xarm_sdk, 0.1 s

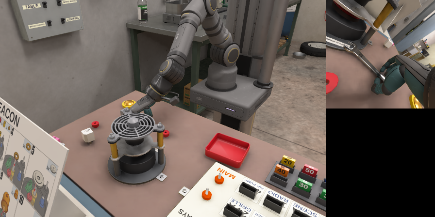R 582 -27 -1, 8 -1 -100, 81 -59 7, 11, tips 15 22 91, 14 56 91, 5 36 62. Base. Camera 1027 454 470, -65 -55 -52, -64 77 -2
arm.set_servo_cartesian([582.2, -27.5, -1.2, 175.9, -2.2, 54.2])
arm.set_gripper_position(121)
arm.move_thumb(14.6, 22.2, 90.7)
arm.move_index(14.3, 56.2, 91.4)
arm.move_middle(5.4, 36.4, 62.0)
base.move(0.0, 0.0, 0.0)

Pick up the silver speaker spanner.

arm.set_servo_cartesian([582.1, -27.5, -1.3, 175.9, -2.2, 54.2])
arm.set_gripper_position(71)
arm.move_thumb(14.6, 25.6, 90.6)
arm.move_index(14.9, 51.6, 91.4)
arm.move_middle(5.5, 36.4, 62.1)
base.move(-0.1, 0.1, 0.0)
